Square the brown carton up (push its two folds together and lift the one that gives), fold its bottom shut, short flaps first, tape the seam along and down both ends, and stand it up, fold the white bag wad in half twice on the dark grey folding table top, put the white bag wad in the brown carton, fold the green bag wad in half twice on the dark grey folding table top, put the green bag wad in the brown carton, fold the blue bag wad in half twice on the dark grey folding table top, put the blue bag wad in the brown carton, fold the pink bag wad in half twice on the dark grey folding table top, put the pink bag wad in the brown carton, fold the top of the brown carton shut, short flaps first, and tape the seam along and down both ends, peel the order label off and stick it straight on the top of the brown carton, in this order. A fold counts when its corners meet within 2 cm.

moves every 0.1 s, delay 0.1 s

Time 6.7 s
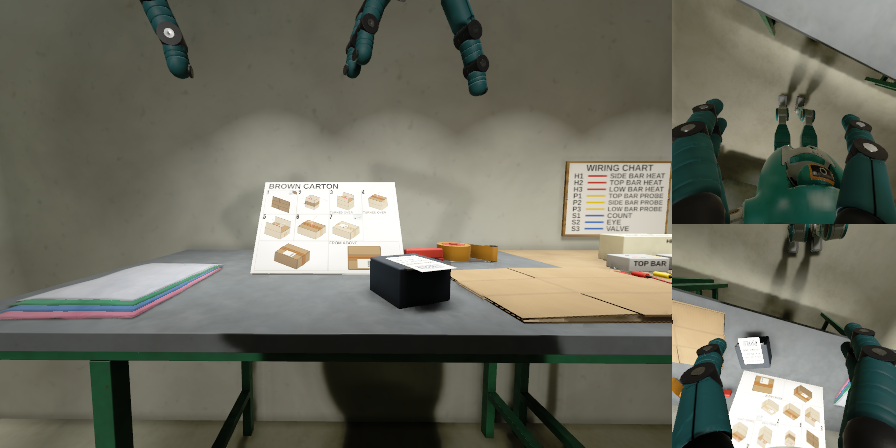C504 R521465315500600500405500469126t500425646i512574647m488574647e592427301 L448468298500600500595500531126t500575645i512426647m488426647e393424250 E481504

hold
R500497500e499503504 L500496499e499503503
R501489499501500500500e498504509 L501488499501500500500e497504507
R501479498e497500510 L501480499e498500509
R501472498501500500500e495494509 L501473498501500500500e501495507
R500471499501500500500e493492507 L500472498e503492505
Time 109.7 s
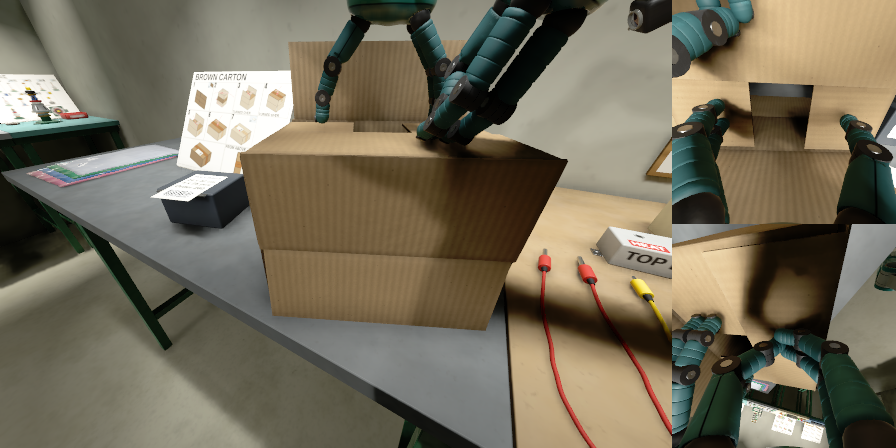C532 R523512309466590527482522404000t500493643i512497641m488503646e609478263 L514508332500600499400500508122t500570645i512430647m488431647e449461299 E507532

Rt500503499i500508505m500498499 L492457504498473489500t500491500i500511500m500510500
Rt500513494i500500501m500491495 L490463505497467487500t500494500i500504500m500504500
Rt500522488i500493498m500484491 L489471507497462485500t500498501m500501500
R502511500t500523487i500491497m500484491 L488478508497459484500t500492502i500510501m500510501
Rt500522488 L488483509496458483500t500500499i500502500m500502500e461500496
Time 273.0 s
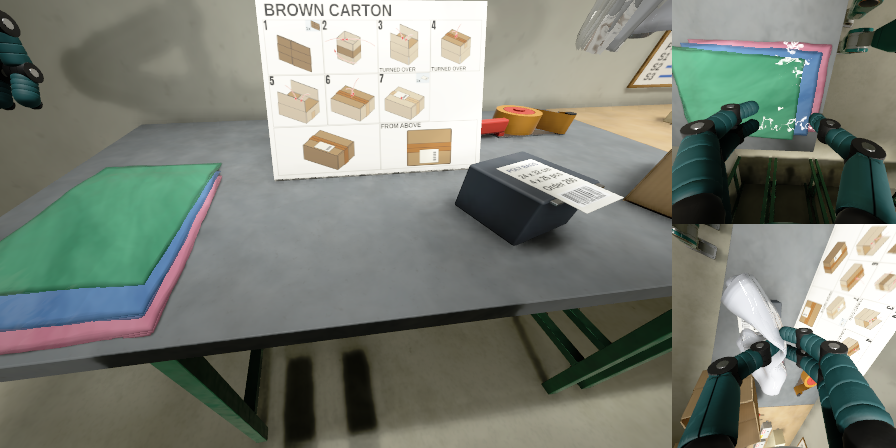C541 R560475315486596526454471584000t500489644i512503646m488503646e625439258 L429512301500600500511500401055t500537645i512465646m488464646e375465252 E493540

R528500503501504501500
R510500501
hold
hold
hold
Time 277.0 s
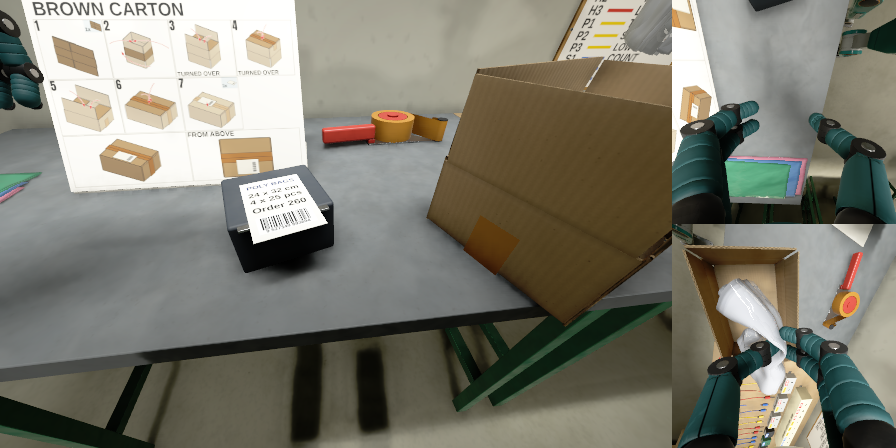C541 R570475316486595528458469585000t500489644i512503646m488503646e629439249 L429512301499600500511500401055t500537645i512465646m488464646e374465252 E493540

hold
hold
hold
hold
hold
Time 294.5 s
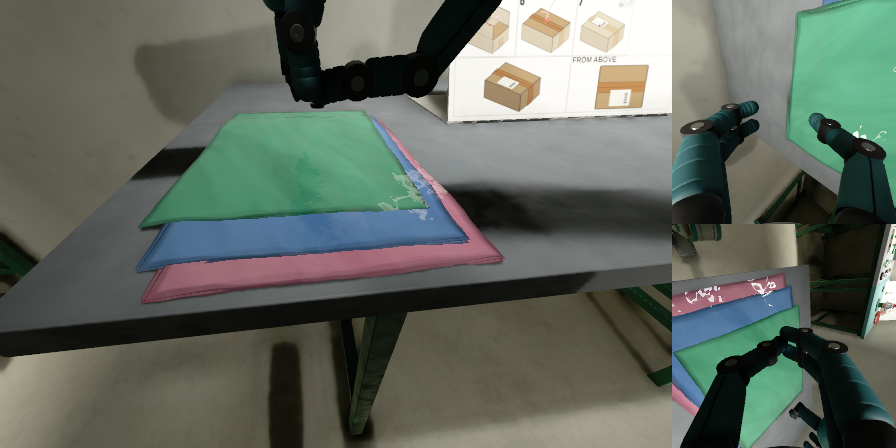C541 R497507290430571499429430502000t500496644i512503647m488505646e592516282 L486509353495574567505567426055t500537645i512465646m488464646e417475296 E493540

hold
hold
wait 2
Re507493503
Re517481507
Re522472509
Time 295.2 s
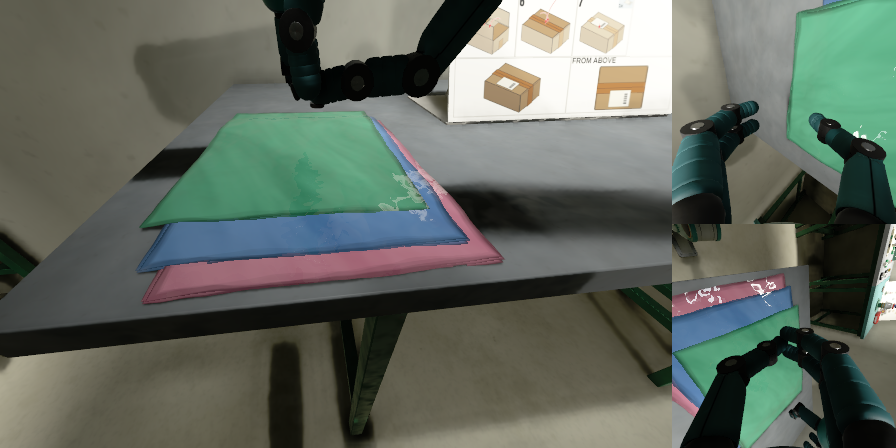C541 R497507290429571498429429503000t500496644i512504646m488505646e595514283 L486510353495574567505567426055t500537645i512465646m488464646e417475296 E493540

Re522469508
Re520468508
Re518468507
Re513475505
hold
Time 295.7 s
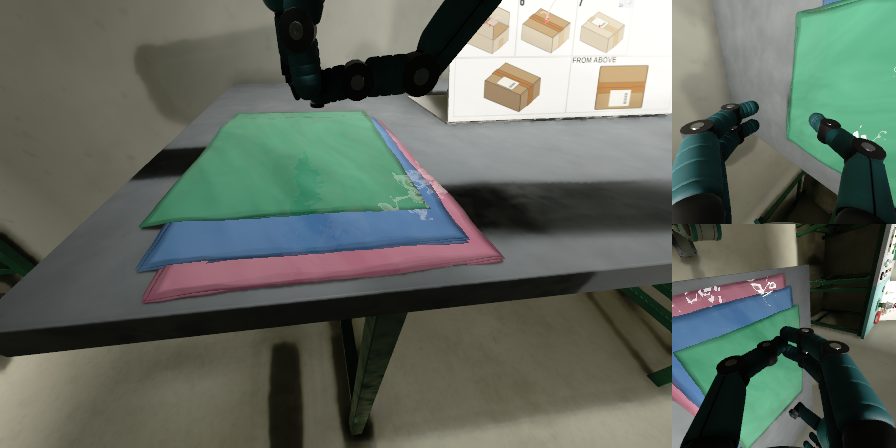C541 R497507290430571499429430502000t500496644i512504646m488505646e606497287 L486510353495574567505567426055t500537645i512465646m488464646e417475296 E493540

hold
hold
R496513498501498497500
R491526495502496493500
R488531494502494492500
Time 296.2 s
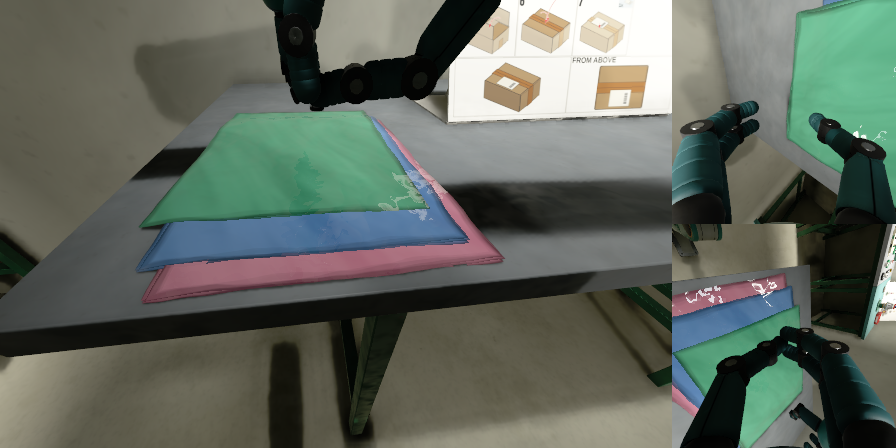C541 R496509290431572498428431501000t500496644i512504646m488505646e606495288 L486509353495574567505567426055t500537645i512465646m488464646e417475296 E493540

R490528494502495493500
R494517496501497496500
R498506498
R500501500
hold
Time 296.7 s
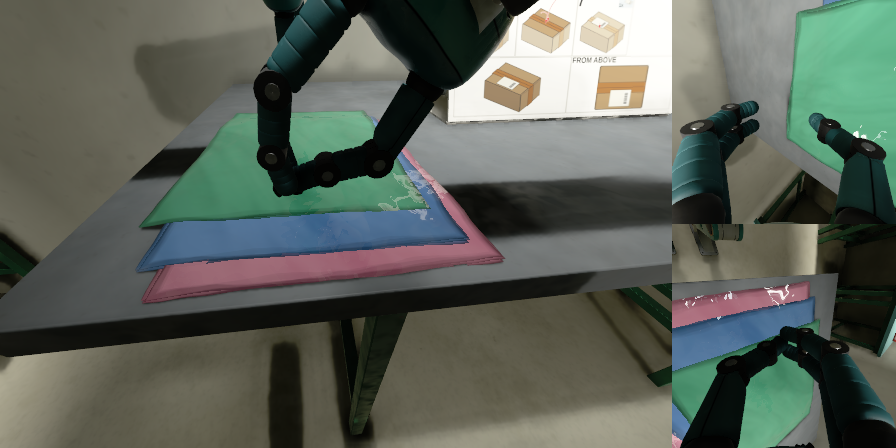C541 R492521287438579495422438494000t500496644i512504646m488505646e599500291 L486509353495574567505567426055t500537645i512465646m488464646e417475296 E493540

R500501500 L500503500
R500511500 L500515500
R500521499 L501527499
R501520499 L501528499
R500512500 L500521500
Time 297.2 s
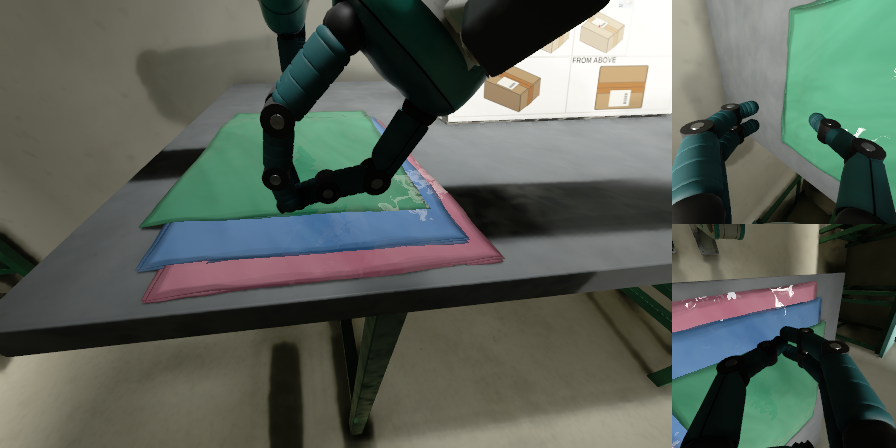C541 R492525287438579495422438494000t500496644i512504646m488505646e600502289 L486516353495575566505567426055t500537645i512465646m488464646e417478296 E493540

R500508500 L499515500
R500508500 L500511500
Ri500498500 L500506500
Rt500509495i500491496m500493496
R500502500500500499500t500517490i500484491m500486492
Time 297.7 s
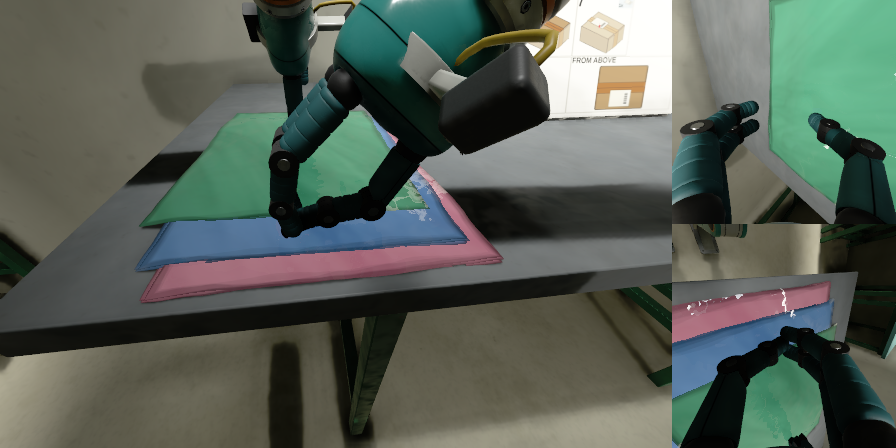C541 R492530287438578495422438494000t500497644i512504646m488505646e601504287 L486523353495574567506567426054t500536645i512465646m488464646e417483294 E493540

Rt500522487i500480489m500482490 L500501500t500502500
Rt500520488
Rm500485492 Lt500503500
Rm500485492 Lt500503501
R500503500 L500502500t500504501
R500505500 L500503501
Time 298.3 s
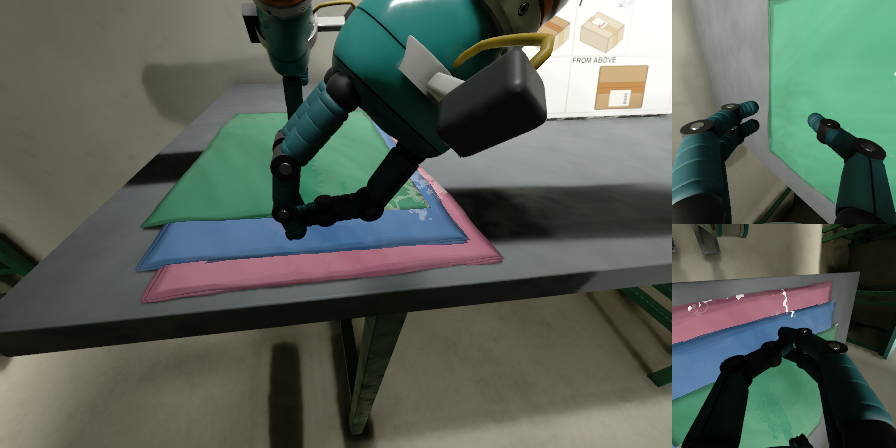C541 R492530287439579495421439494000t500501642i512502645m488502644e600504287 L486523353495575566506567426054t500535645i512465646m488464646e417483294 E493540

R501505500 L499503506
L498503512t500505501e501497501
L497504518e502496502
R500505499 L497504521501500500500t500505501
L497504523t500506501
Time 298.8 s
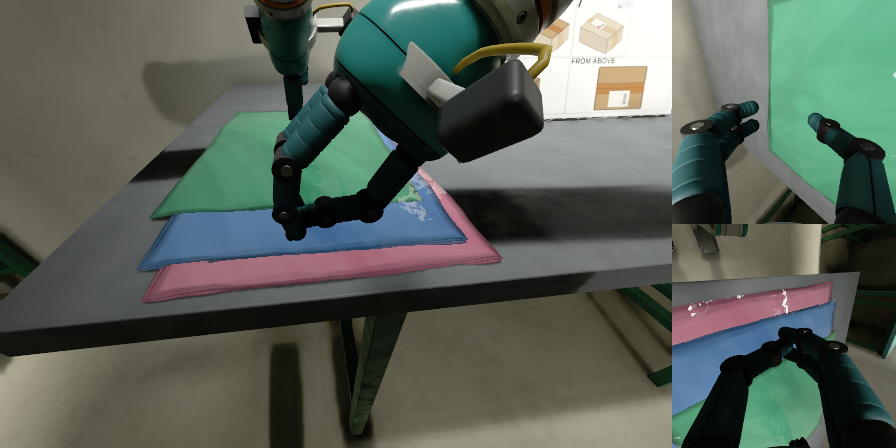C541 R492531287438578495422438494000t500501642i512502645m488502644e601505286 L486523357495575566506567426054t500535645i512465646m488464646e418482295 E493540

R500505498 L496503525
R500505497 L496503525t500507501
R501505497 L496504524t500507501
R501505497 L496504524t500507501
R500505497 L496504525
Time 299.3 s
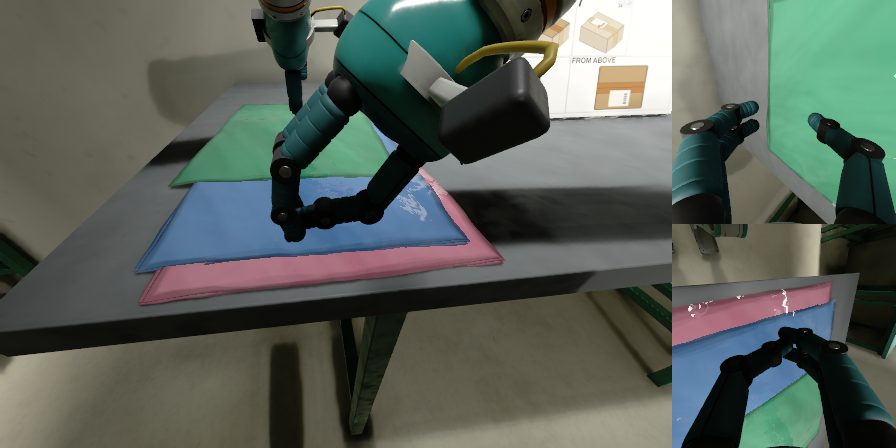C541 R492531286438578496422438494000t500501642i512502645m488502644e601505286 L484523369495574567506567426054t500536645i512465646m488464646e421481296 E493540

R500505497 L497504525t500508501e510495503
L496504525
R501505498 L496504525
R501505497 L496505524
L496505524t500508501
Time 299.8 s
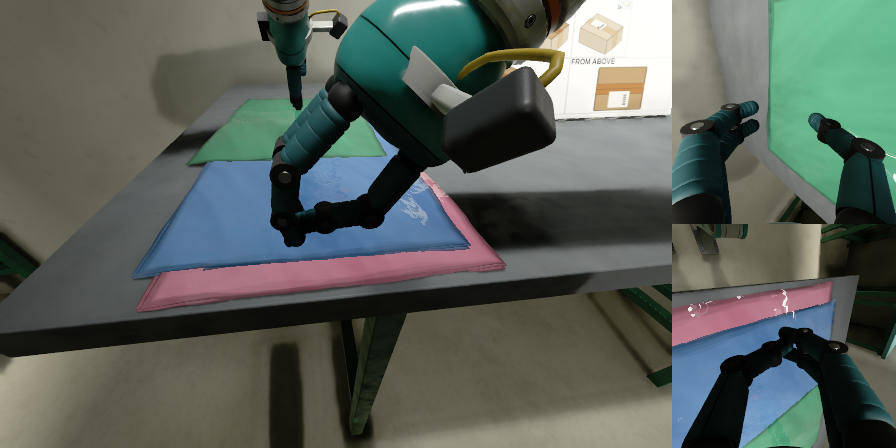C541 R492531286438578496422438494000t500501642i512502645m488503644e601505286 L483524382495574567506567426055t500536646i512465646m488464646e426479298 E493540

R500505498 L496505524
R501505498 L496506525
R501503498t500516489i500482490 L496504523
R505490500t500505496i500494496m500496497 L496493513
R509476504500502499500t500483503i500515501m500516502 L494482502499500500500
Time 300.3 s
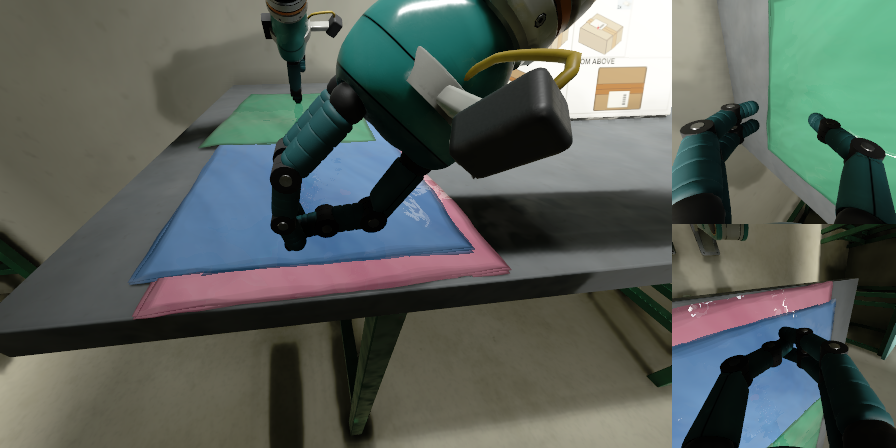C541 R493531285438578495422438494000t500501642i512502645m488503644e601505286 L482523394495574567506567426055t500536646i512465646m488464646e435477299 E493540

R510471518498509497500t500470503i500530501m500531502 L490478493496500500500t500504500
R511475531495517494500t500465504i500527502 L489483487491500499500t500496499
R511480543493523492500i500522501m500521501 L487491484486500499500t500494499
R511484550492526491500t500487500 L485497483484500499500e493487501
R511485552491527490500 L484498482483500498500t500497500
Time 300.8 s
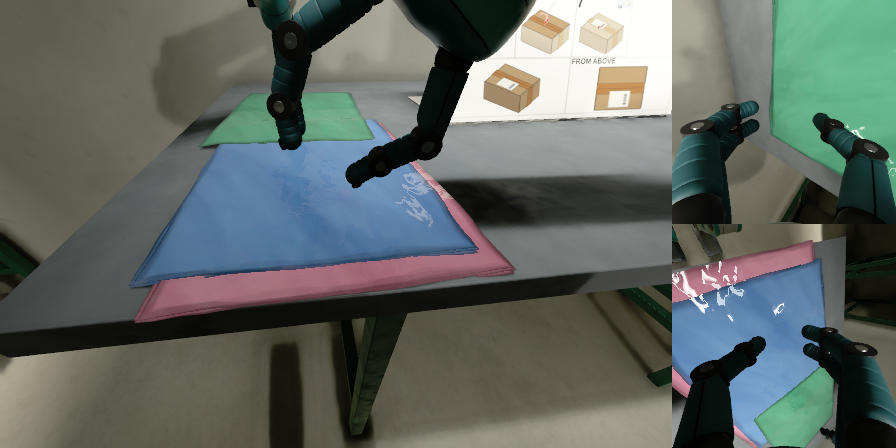C541 R499519297445583503418445516045t500468646i512530647m488531647e602495292 L477515390496582557506557418059t500540646i512465646m488464646e431472300 E493540

R510485552492527490500 L483497481482500498500
R510485552492527490500 L484498480482500498500
R510486552492527490500 L485499481483499499500
R510487551492527490500 L484498481483499499500
R509488551493527490500 L485497481483500498500
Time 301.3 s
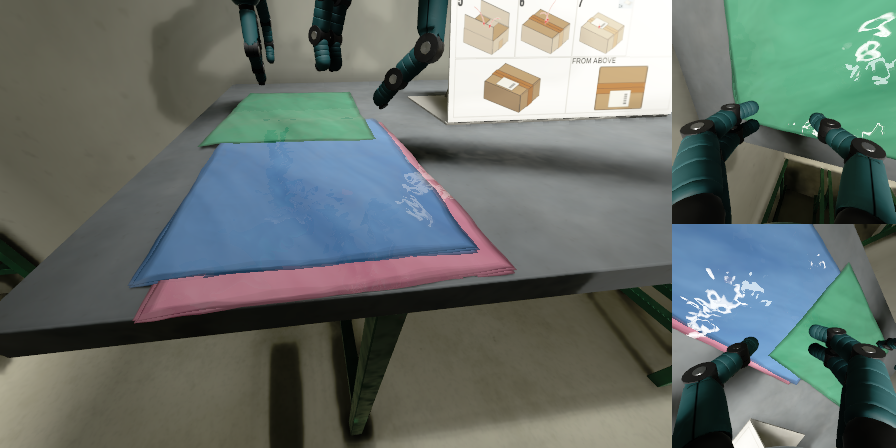C541 R505511325465593511430467563056t500463646i512535647m488536647e593484302 L468515379498596528507528404056t500537646i512465646m488464646e429467300 E493540

R505493549493525491500 L484498481483500498500
R501499545494522492500 L486499482484500499500
R498504542495519493500 L492499489490500499500
R496507540496517493500 L497500496496500500500
R494510539496516494500
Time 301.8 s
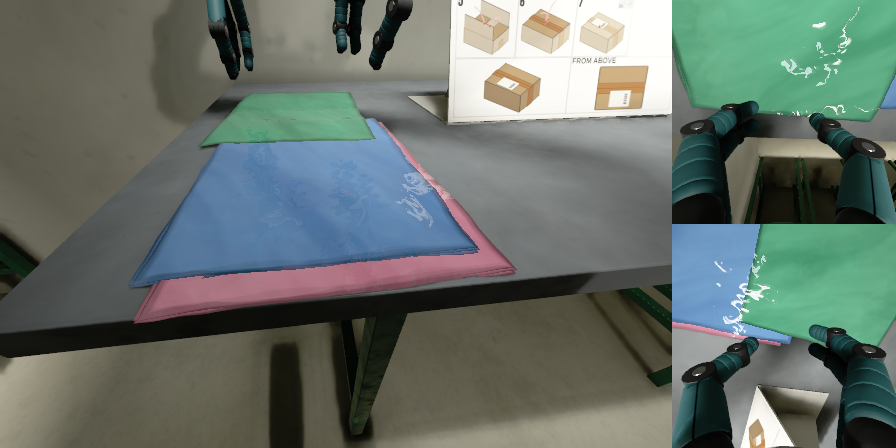C541 R508508351486599508461487591056t500463646i512535647m488536647e578475310 L460513370501600501507501400056t500537646i512465646m488464646e432464301 E493540

R492511537496516494500
R493511534497515495500
R494510531497513495500 L500500500
R496508525498510496500
R497504513500505498500
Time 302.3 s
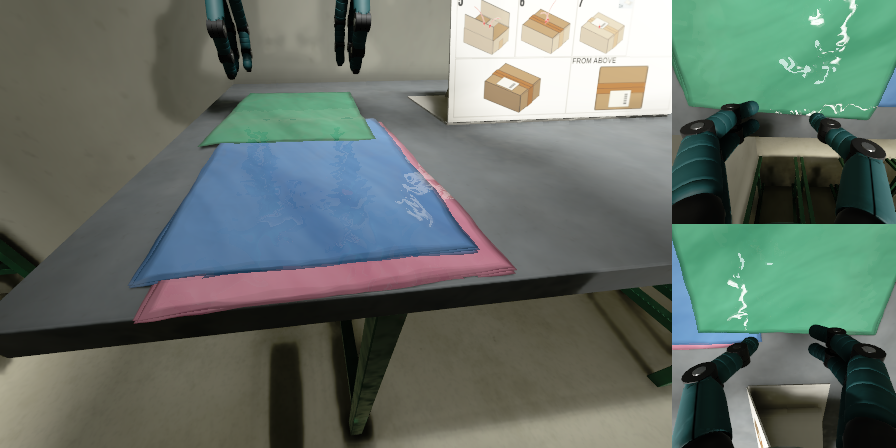C541 R506514370498600501488499599056t500462646i512535647m488536647e555468313 L460514370500600500507500400056t500537646i512465646m488464646e432464301 E493540

R499502504
hold
hold
hold
R498515497 L499515500500501500500
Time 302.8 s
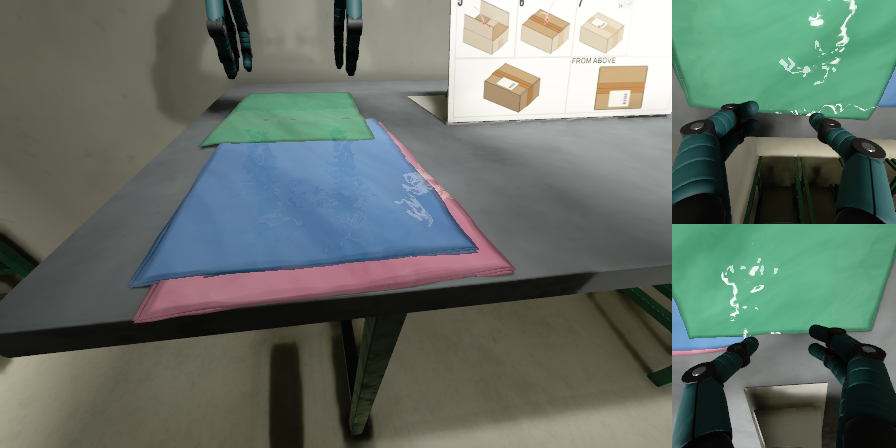C541 R505515373500600501493499600056t500462646i512535647m488536647e550466313 L460513370500600500507500400056t500537646i512465646m488464646e432464301 E493540

R497528493500501500500 L499529500
R497533493500502500500 L499533500500501500500
R498528495 L499527500500502500500
R498522496 L499520500
R499514498 L500514500
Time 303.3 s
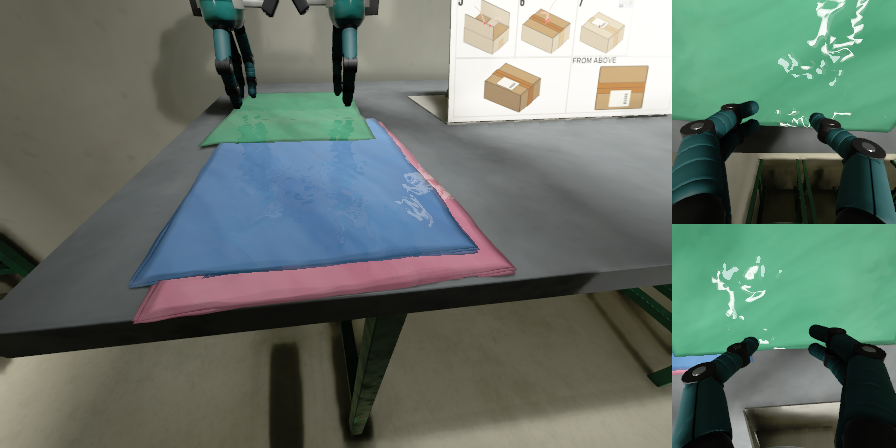C541 R504527370500600501495499600056t500463646i512535647m488536647e552474312 L460526369500600500505500400056t500537646i512465646m488464646e432470300 E493540

R500507500 L500507500
hold
Rt500501500 Li500499501
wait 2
R500503500i500501500
R500504501499500500500 L499504500500500500500
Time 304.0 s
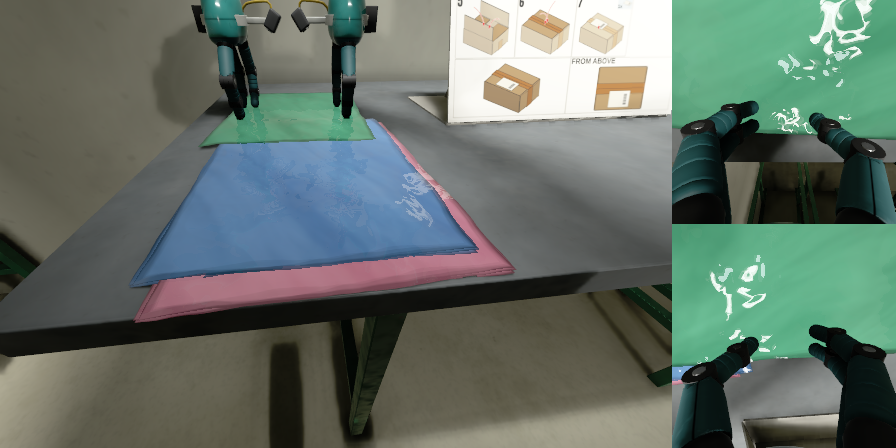C541 R504531370500600501495499600056t500463645i512535647m488536647e552476312 L460529370500600501505501400056t500537646i512464646m488464646e432472300 E493540

R500505501t500505500i500495500m500495500 L500505500t500495499i500505500m500505500
Lt500495500
Rt500505500i500495500m500495500 Lt500495500
Rt500505500i500495500m500495500 Lt500495500i500505500m500505500
R501504500t500505500i500495500m500495500 Lt500495500i500505500m500505500
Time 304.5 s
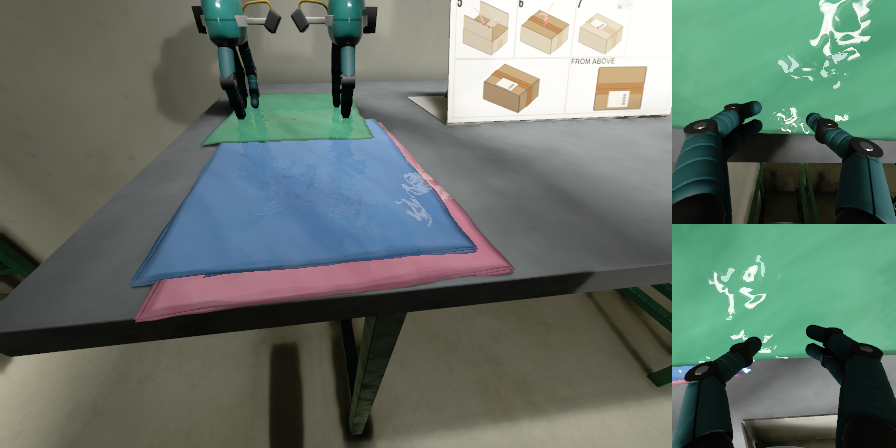C541 R504531370499600500495499600048t500467645i512532647m488532647e551476312 L460529370500600501505501400048t500533645i512468646m488468646e432472300 E493540

Rt500505500i500495500m500495500
Rt500505500i500495500m500495500 Lt500496500i500504500m500504500
Rt500505500i500495500m500495500 Lt500496500i500504500m500504500
Rt500505500i500495500m500495500 Lt500496500i500504500m500504500
Rt500505500i500495500m500495500 Lt500496500i500504500m500504500
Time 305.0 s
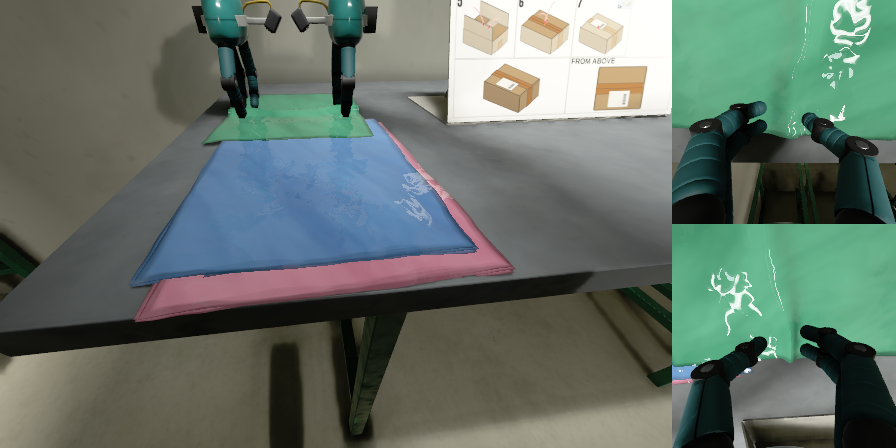C541 R504531370499600500494500600035t500473645i512525647m488525646e551476312 L460529370500600501505501400037t500528645i512474646m488474646e432472300 E493540

R500505500t500505500i500495500m500495500 Lt500496500i500504500m500504500
Rt500504500i500495500m500496500 L499504500t500496500i500504500m500504500
Rt500504500i500495500m500496500 Lt500496501i500504501m500504501
Rt500504500i500495500m500496500 Lt500496501m500504501
Rt500504500i500496500m500496500 L499505501t500496500i500504500m500504500
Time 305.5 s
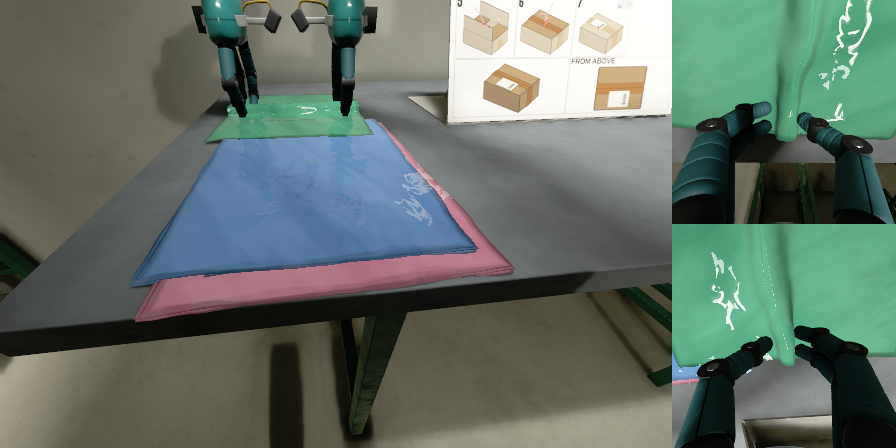C541 R504531370499600500495500600021t500479645i512518646m488518646e551476312 L460529370500600501505501400026t500523645i512479646m488479646e432472300 E493540

Rt500504500i500496500m500496500 Lt500495500i500505500m500505500
Rt500503501i500496501m500496501 L499505500t500495500i500505500m500505500
Rt500503501i500496501 Lt500496500i500504500m500505500
Rt500503501i500496501m500496501 Lt500496500i500504500m500505500
Rt500504500i500495500m500495500 Lt500496500i500504500m500505500
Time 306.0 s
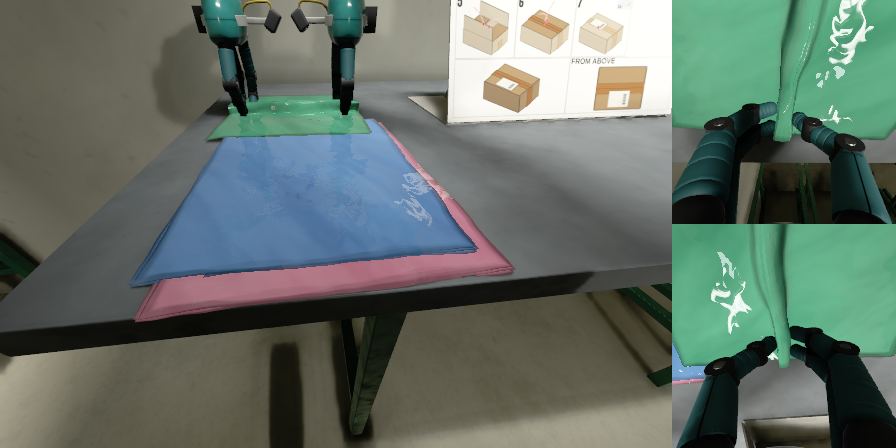C541 R504531370499600500495500600011t500485645i512512647m488513646e551476312 L460529370500600501505501400014t500517645i512485646m488485646e432472300 E493540

R501505501t500505500i500494500m500495500 Lt500496500i500504500m500504500
Rt500505500i500494500m500495500 Lt500496500i500504500m500504500
Rt500499500i500494500m500495500 Lt500496501i500504501m500504501
R501505500t500499500i500493500m500494500 Lm500504501
R501505500499500499500i500499499m500493499 Lt500501500i500504500m500505500
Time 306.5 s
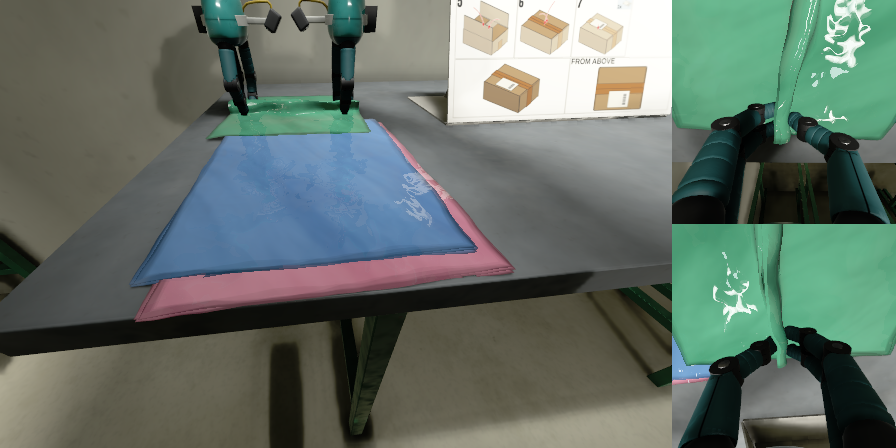C541 R504530370499600501495499600003t500487646i512507648m488508647e551476312 L460529370500600501505501400003t500512646i512490647m488491647e432472300 E493540

Ri500500499m500493499 Li500506500m500506500
Rt500510496i500491496m500492496 Li500506499m500507499
Rt500519491i500483492m500486492 Li500506500
Rt500526485i500477488m500480488 Li500504499m500502499
Rt500524487m500481489 Lt500489495i500508496m500508496
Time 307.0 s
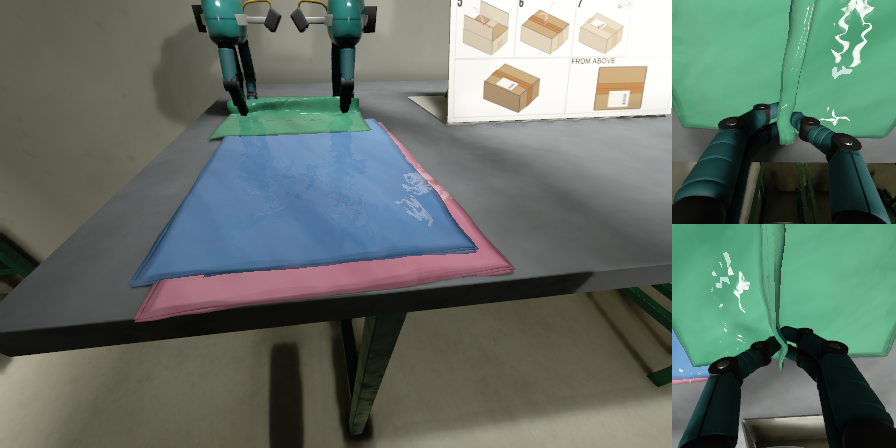C541 R504531370500600500494500600000t500490644i512503646m488503646e551476312 L460529370500600501505501400002t500515646i512495647m488496647e432472300 E493540

Lt500479490i500514492m500515492
L498504500t500472485i500520489m500520489
R501505501 L498504500t500474486i500518490
hold
L497505500
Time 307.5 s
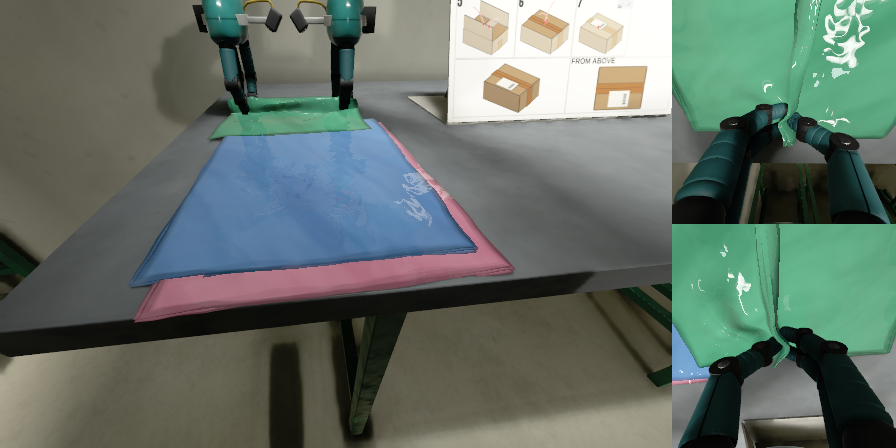C541 R503531370500600500494500600000t500491644i512503646m488503646e550476312 L460529370500600501505501400000t500511644i512498645m488498646e432472300 E493540

hold
L497505499
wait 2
R502498500500502500500 L497499500499501500500
R502491499500503500500 L497492499499502500500
R502483499500503500500 L498485498499502500500
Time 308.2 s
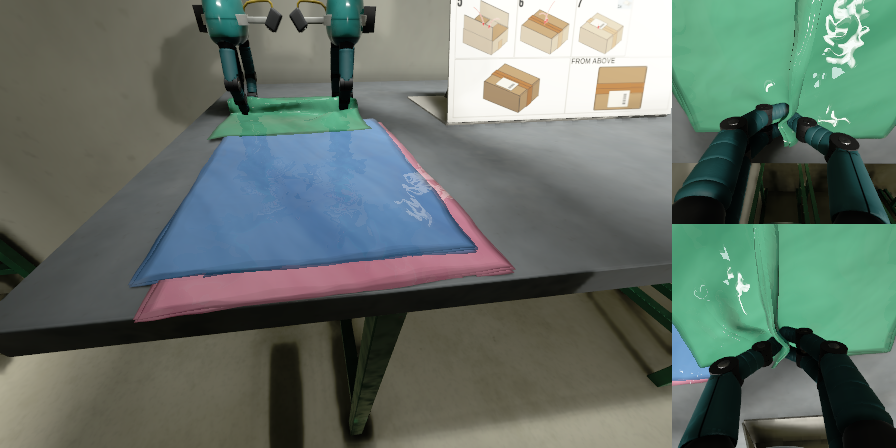C541 R503530370500600500495500600000t500491644i512503646m488503646e551476312 L460528370501600501504501400000t500510644i512498645m488498646e432472300 E493540

R502478497500502499500 L498479497499502501500t500477487
R502473496 L498474497
R503471496500501500500 L499470497500500500500
R503469496 L499468496
R502467496 L499467495
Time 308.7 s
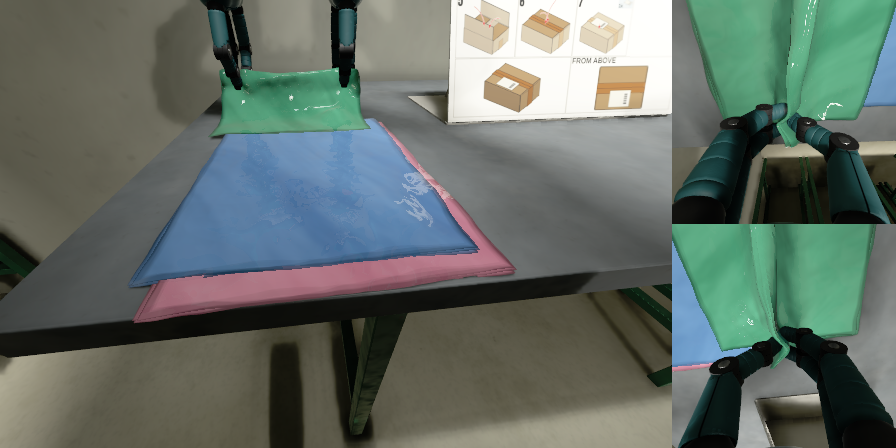C541 R503518368500600500499500600000t500491644i512503646m488503646e553471313 L460517368500600500501500400000t500510644i512498645m488498646e430467300 E493540

R502466496 L499468495
R502469496 L498469496
R502481497 L498480497
R502493499
hold
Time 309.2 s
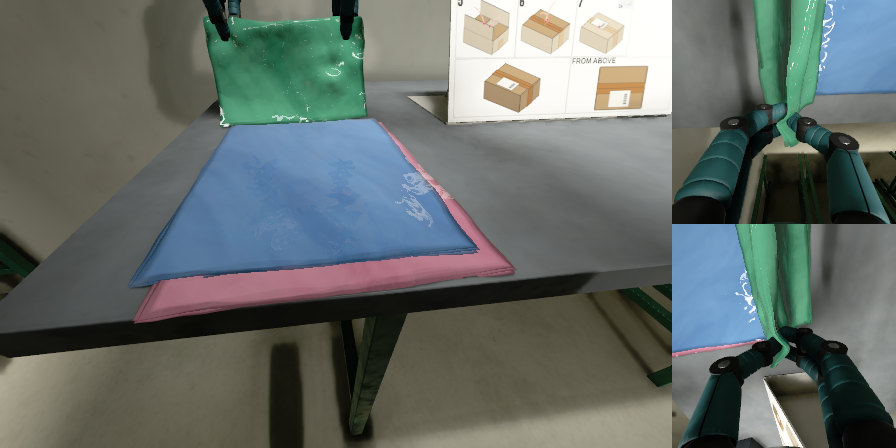C541 R503503366500600501499499600000t500491644i512503646m488503646e554464313 L460502366500600500501500400000t500510644i512498645m488498646e428460300 E493540

hold
hold
hold
R503494490500499500500e513494501 L500494488500499500500
R505488479e524488501 L501487477500498500500e473498495
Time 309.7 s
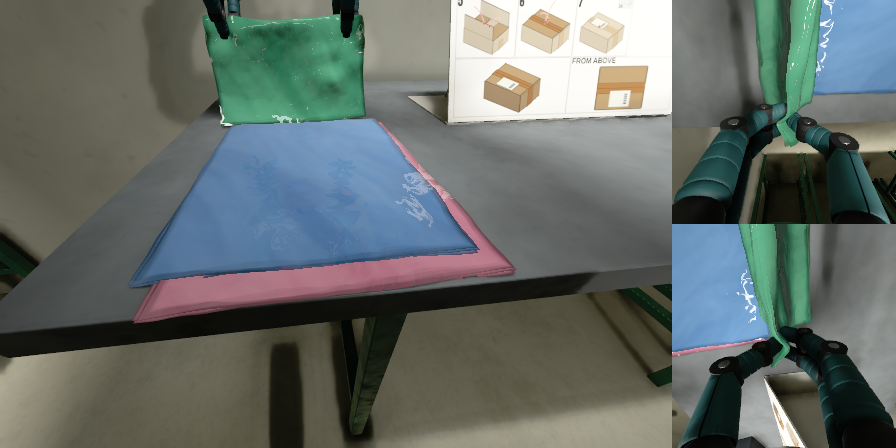C541 R504503365500600500499500600000t500491644i512503646m488503646e554464313 L461501365500600500501500400000t500510644i512498645m488498646e428460300 E493540

R505485473500498499500e526485500 L501484471500498500500e469489492
R505485473499498499500e523483499 L502485470500498500500e472484492
R505486474499498500500e523481498 L502485470500498500500e475482491
R505488473499498500500e523481497 L502487470499498500500e477481490
R506490468e524479496 L503490467499498500500e478482489
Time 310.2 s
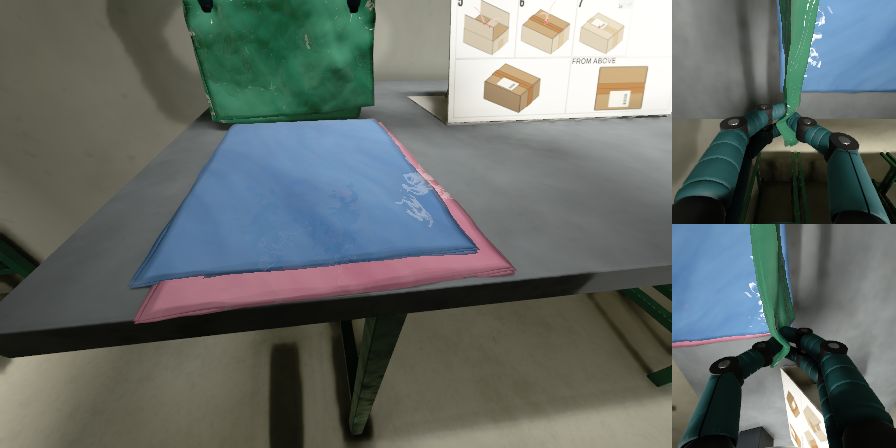C541 R505495352500600501495499600000t500491644i512503646m488503646e566457313 L462494350500600501504501400000t500510644i512498645m488498646e414455296 E493540

R507494464e525481494 L504494463e478490489
R508496461e523488494 L505496461
R508499460e520496495 L505499460
R508501460e519499495 L505499460
R508501460 L506500459
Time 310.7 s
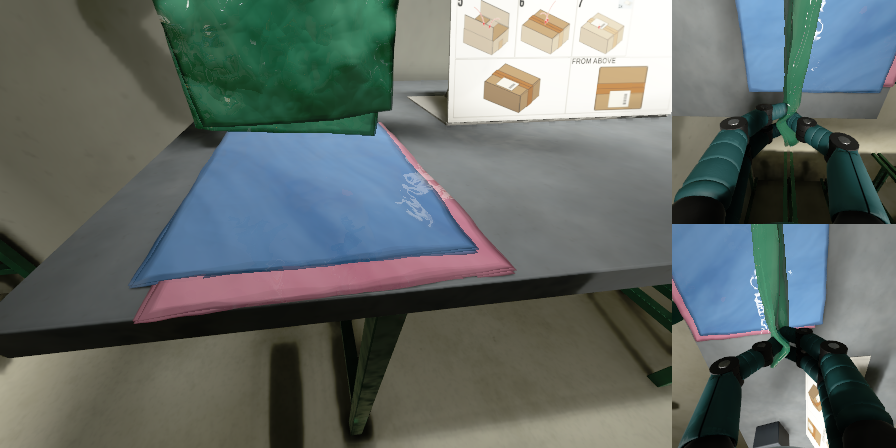C541 R508493332500600501494499600000t500491644i512503646m488503646e578449310 L465492330500600501506501400000t500510644i512498645m488498646e404450292 E493540

R507499460 L506499459
R508500459 L505500459
R508500459 L506499460
R507500463 L506499462
R505500477 L503500476
